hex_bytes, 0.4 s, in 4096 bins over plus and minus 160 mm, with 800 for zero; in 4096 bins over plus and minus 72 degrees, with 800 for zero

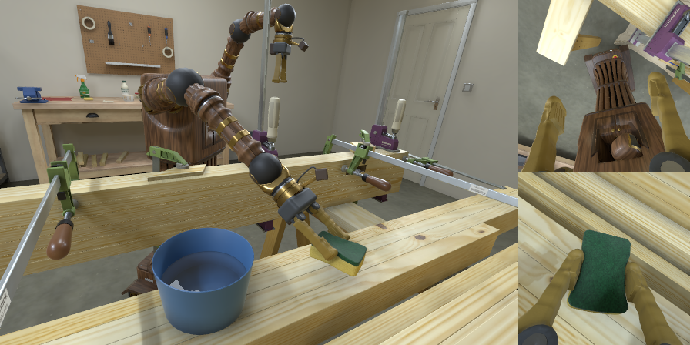R 167 303 443, 68 53 -51, -60 0 -80, 49. L 81 6 1051, 0 100 0, -30 0 -95, 100. Camera 1187, 2 34 94, 100 -6 0

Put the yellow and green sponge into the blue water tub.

85891C6DE7A77BC84B85B800800800800800800000
